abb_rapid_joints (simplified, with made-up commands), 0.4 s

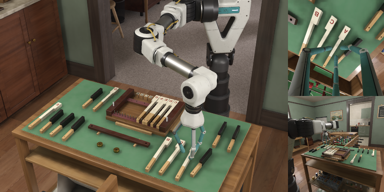R joints 93 36 -95 76 91 -87 -22, 699 -260 61, -2 -3 -100, 48 88 -4, 35, tips 0 -23 199, 21 12 199, -21 12 199. Torso joints 344. Base. Camera 1845 -456 1072, -84 2 -54, 4 100 -3
MoveAbsJ [93.0,35.5,-95.3,75.5,90.8,-87.2,-21.6], v10, fine, tool0;
g_MoveTo 34.8;
Set_thumb [0.0,-23.5,199.3];
Set_index [21.0,11.9,199.3];
Set_middle [-20.6,11.9,199.4];
Set_torso [344.0];
Set_base [0.0,0.0,0.0];

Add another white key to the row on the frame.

MoveAbsJ [92.6,35.6,-95.8,75.6,90.4,-86.1,-21.5], v20, fine, tool0;
Set_thumb [0.0,-23.5,199.2];
Set_index [21.1,11.9,199.2];
Set_middle [-20.6,12.0,199.4];
Set_base [0.0,0.1,0.0];
